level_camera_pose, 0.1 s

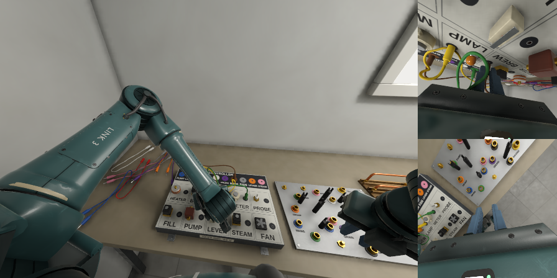R 324 350 135, 17 97 19, 73 1 -69, 22. L -12 470 327, -19 72 67, -96 1 -28, 11. Base. Head 20 34. Camera 536, 0 56 83, 100 0 0
R581587284517597519573501431022 L497618332481572567404501472011 B500500500 E500500

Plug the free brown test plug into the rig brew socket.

L497620332481572566404501472000 E499500
